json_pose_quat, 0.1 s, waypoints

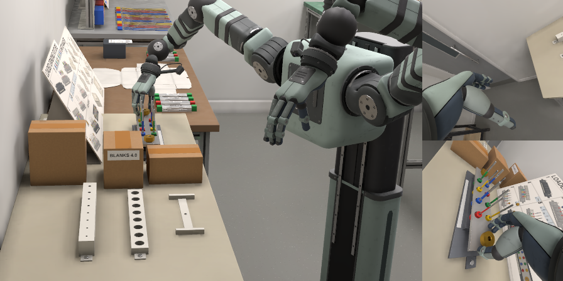R 269 -609 67, -1 1 -100, 86 51 0, 42, tips 12 12 104, 20 67 105, 5 66 105, -9 34 55. L 470 380 331, 0 0 -100, -97 -23 1, 81, tips 13 10 103, 18 -89 104, 3 -89 105, -11 -90 102. Base. Camera 1200 1310 718, -49 -80 -33, -86 51 4
{"right": {"position": [0.269, -0.609, 0.067], "rotation": [0.005, -0.494, -0.870, -0.002], "gripper": 0.042, "thumb": [0.012, 0.012, 0.104], "index": [0.020, 0.067, 0.105], "middle": [0.005, 0.066, 0.105], "ring": [-0.009, 0.034, 0.055]}, "left": {"position": [0.470, 0.380, 0.331], "rotation": [0.003, 0.783, -0.621, -0.001], "gripper": 0.081, "thumb": [0.013, 0.010, 0.103], "index": [0.018, -0.089, 0.104], "middle": [0.003, -0.089, 0.105], "ring": [-0.011, -0.090, 0.102]}, "base": [0.000, 0.000, 0.000]}

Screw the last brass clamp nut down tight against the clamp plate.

{"right": {"position": [0.270, -0.610, 0.067], "rotation": [0.003, -0.297, -0.955, -0.004]}, "left": {"rotation": [0.003, 0.782, -0.624, -0.002]}}
